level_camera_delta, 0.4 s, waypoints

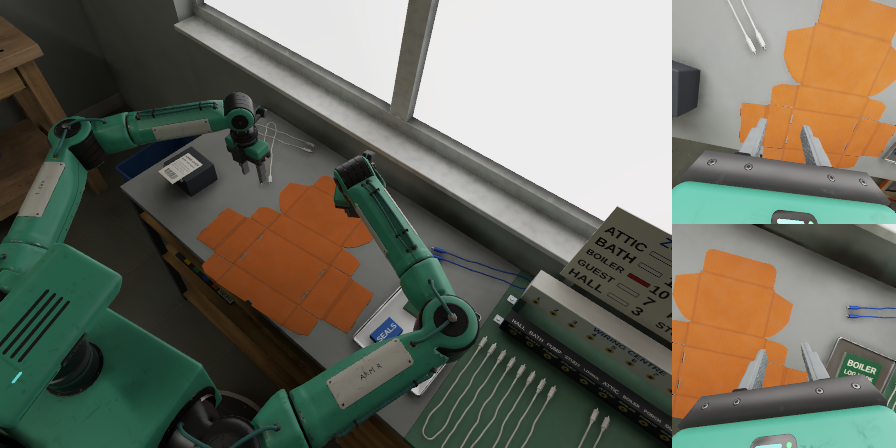R 97 889 692, 16 95 26, 98 -11 -18, 50. L -197 893 826, 6 100 -3, 84 -7 -55, 50. Base. Camera 1888, 3 80 59, 100 -4 0

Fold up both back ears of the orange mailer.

R494507456481536525500 L500500500 B500500500
